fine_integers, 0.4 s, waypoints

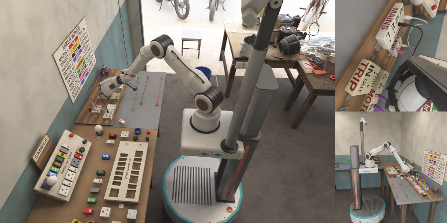R 776 -363 74, 65 -56 -52, 55 81 -19, 0, tips 22 56 155, 27 79 157, 9 64 89, -15 61 79, -31 60 72. Base. Camera 186 869 1132, 7 -70 -71, -100 -9 0
77563,-36264,7388,5267,21005,-5480,0,2225,5568,15475,2671,7912,15740,939,6450,8857,-1458,6135,7901,-3147,5979,7170,0,0,0

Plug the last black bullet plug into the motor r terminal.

79727,-36509,6797,5198,21052,-5514,1,2613,7115,14671,2883,6364,14837,941,6448,8867,-1496,6161,7818,-3106,6026,7094,-4,-5,-4
